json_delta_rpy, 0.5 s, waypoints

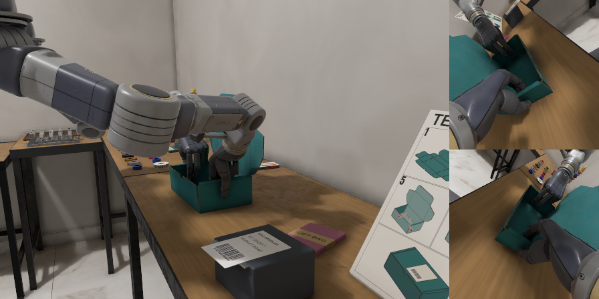R 517 -114 804, 2 1 -100, -3 100 1, 8, tips 15 38 123, 23 61 124, 6 61 123, -10 43 57, -22 41 53. L 503 107 798, 2 -1 -100, -8 100 -1, 7, tips 14 -33 124, 23 -54 124, 6 -54 124, -11 -44 55, -22 -42 51. Base. Camera 188 -967 1095, 36 91 -20, 93 -37 -3

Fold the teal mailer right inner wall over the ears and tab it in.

{"right": {"position": {"x": -0.6, "y": 0.9, "z": -14.8}, "rotation": {"roll": 0.1, "pitch": 0.9, "yaw": -0.2}, "grip": 0.00, "thumb": {"thumb_x": 3.2, "thumb_y": 22.7, "thumb_z": -10.0}, "index": {"index_x": -0.8, "index_y": -8.5, "index_z": -2.9}, "middle": {"middle_x": -0.1, "middle_y": -7.5, "middle_z": -2.9}, "ring": {"ring_x": -0.2, "ring_y": -0.6, "ring_z": -0.5}, "little": {"little_x": 0.0, "little_y": 1.0, "little_z": -1.0}}, "left": {"position": {"x": -2.2, "y": 1.1, "z": -10.7}, "rotation": {"roll": -0.3, "pitch": 1.3, "yaw": 0.4}, "grip": 0.00, "thumb": {"thumb_x": 1.7, "thumb_y": -11.3, "thumb_z": -3.0}, "index": {"index_x": 0.4, "index_y": 0.2, "index_z": -0.1}, "middle": {"middle_x": -0.1, "middle_y": 0.9, "middle_z": -0.4}, "ring": {"ring_x": -0.1, "ring_y": 0.1, "ring_z": 1.0}, "little": {"little_x": 0.8, "little_y": 0.6, "little_z": 0.2}}, "base": {"forward": 0.1, "left": 0.1, "turn_left": 0.0}}
